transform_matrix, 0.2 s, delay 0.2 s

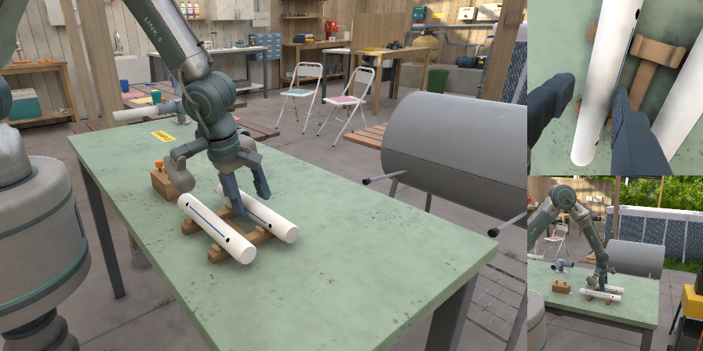R 416 -368 45, 20 -2 -98, -97 9 -20, 52. Base. Camera 35 -884 405, 60 69 -41, 75 -66 -3
matrix: -0.095 -0.974 0.204 0.416 -0.995 0.093 -0.020 -0.368 0.000 -0.205 -0.979 0.045; gripper: 0.052
base: 0.000 0.000 0.000

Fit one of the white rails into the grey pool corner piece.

matrix: -0.093 -0.973 0.209 0.423 -0.996 0.091 -0.020 -0.369 0.001 -0.210 -0.978 0.028; gripper: 0.012
